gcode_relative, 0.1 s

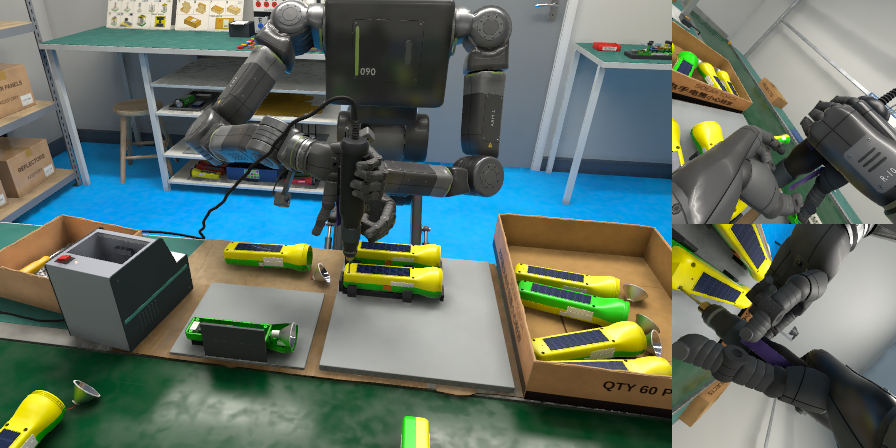R 579 -8 981, 88 48 -7, -48 87 -11, 19, tips 121 -1 34, 20 36 83, 5 31 82, -14 36 82, -26 34 82. L 521 -43 902, 85 -52 -5, -52 -85 1, 40, tips 15 -10 124, 15 -86 126, 6 -44 74, -10 -40 66, -21 -39 59. Camera 1252 2 1322, -86 -9 -50, -10 99 1

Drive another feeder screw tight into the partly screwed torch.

T1 G91 G1 X0.0 Y0.0 Z0.0 A0.0 B0.0 C0.0 S18.3
T2 G91 G1 X0.0 Y0.0 Z0.0 A0.0 B0.0 C0.0 S35.7
T2 M100 (index) 0.0 1.0 0.0
